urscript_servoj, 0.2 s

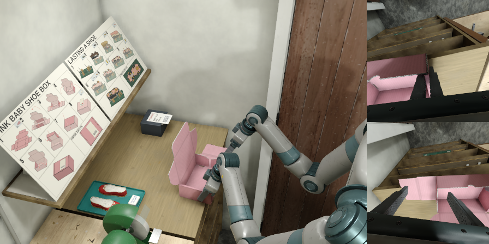R joints 21 4 2 111 6 -108 1, 636 -264 986, 42 3 -91, 0 100 4, 110. L joints 31 -4 -44 87 -1 -99 54, 641 -30 914, 40 8 -91, -20 98 0, 9. Torso joints 891. Base. Camera 103 865 2159, 44 -64 -63, -84 -54 -4
servoj([0.3674, 0.0645, 0.0306, 1.9453, 0.1024, -1.8791, 0.0240]) # right
rq_move(36) # right
servoj([0.5472, -0.0757, -0.7674, 1.5161, -0.0219, -1.7218, 0.9512]) # left
rq_move(237) # left
set_torso([0.891])
set_base([0.000, 0.000, 0.0000])

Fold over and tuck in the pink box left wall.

servoj([0.1677, 0.0872, 0.0716, 2.0318, 0.0512, -1.6273, 0.0516]) # right
servoj([0.5442, -0.0748, -0.7681, 1.5080, -0.0239, -1.7107, 0.9526]) # left
rq_move(255) # left
set_base([0.000, 0.000, 0.0005])
